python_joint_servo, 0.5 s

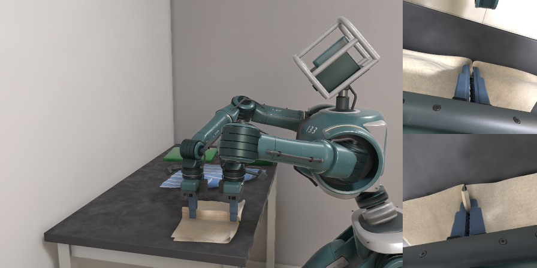R joints 105 -8 -116 66 -64 72 71, 475 91 797, 0 0 -100, -7 -100 0, 3. L joints 108 33 -112 124 96 -72 83, 346 99 799, 0 0 -100, 7 100 0, 4. Torso joints 246. Base. Camera 239 1268 1300, 17 -96 -20, -99 -17 -1
right.servo_j([1.836, -0.145, -2.025, 1.160, -1.110, 1.251, 1.239])
right.gripper.move(0.003)
left.servo_j([1.884, 0.582, -1.951, 2.158, 1.682, -1.259, 1.441])
left.gripper.move(0.004)
torso.move(0.246)
base.move(0.000, 0.000, 0.000)

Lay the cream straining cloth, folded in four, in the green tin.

right.servo_j([1.849, -0.142, -2.015, 1.161, -1.104, 1.263, 1.238])
right.gripper.move(0.006)
left.servo_j([1.896, 0.585, -1.938, 2.157, 1.704, -1.273, 1.434])
left.gripper.move(0.006)
torso.move(0.247)
